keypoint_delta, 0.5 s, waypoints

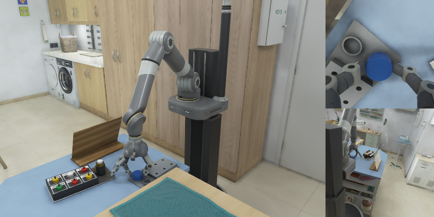R -133 699 1017, 0 100 0, -100 0 9, 42, tips 0 -35 176, 30 112 166, 0 30 178, -30 113 166. Base. Camera 737, -1 34 94, 100 1 0

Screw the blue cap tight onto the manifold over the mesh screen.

R500482500486499508515500490t500512497i500486508m500481495r500485508 B500500500
